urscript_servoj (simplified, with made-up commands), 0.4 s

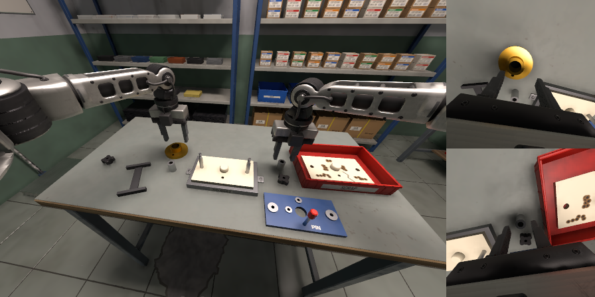R joints 101 39 -106 90 -82 81 -124, 491 -192 62, 0 0 -100, -12 -99 0, 43. L joints 97 27 -99 64 -82 87 -147, 564 185 76, -1 0 -100, -6 -100 0, 64. Torso joints 367. Base. Head 1 40. Camera 125 2 400, 76 2 -64, 2 -100 0
right: servoj([1.7588, 0.6849, -1.8422, 1.5783, -1.4272, 1.4174, -2.1629])
right: rq_move(155)
left: servoj([1.6851, 0.4754, -1.7350, 1.1238, -1.4239, 1.5167, -2.5687])
left: rq_move(106)
set_torso([0.367])
set_base([0.000, 0.000, 0.0000])
set_head([0.0231, 0.7004])

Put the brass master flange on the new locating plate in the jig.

right: servoj([1.7589, 0.6846, -1.8423, 1.5776, -1.4268, 1.4178, -2.1639])
left: servoj([1.6479, 0.4736, -1.7429, 1.0617, -1.4425, 1.4833, -2.6294])
